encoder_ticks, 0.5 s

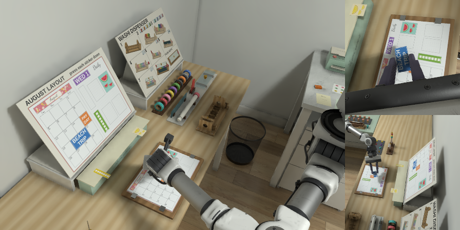R joints -63 88 97 107 65 56 52, 728 -56 82, 6 -62 -78, -100 -9 -1, 28. Torso joints 613. Camera 645 632 908, 6 -76 -65, -99 -14 7
1328,3054,3154,3267,2784,2683,2635,28,613

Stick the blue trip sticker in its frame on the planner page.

1308,3011,3151,3176,2727,2881,2934,24,613
